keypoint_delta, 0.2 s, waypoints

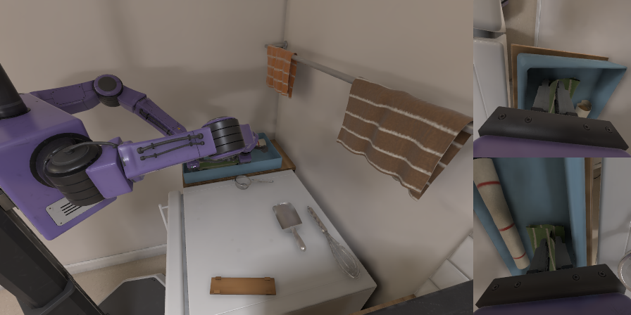R 6 601 842, -11 86 50, 19 52 -84, 16. L -207 600 795, -10 89 44, -19 -45 87, 16. Base. Camera 644, -1 57 82, 100 2 0

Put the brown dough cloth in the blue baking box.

R506469481497498502498503494 L504469483500497503502501495 B500500500
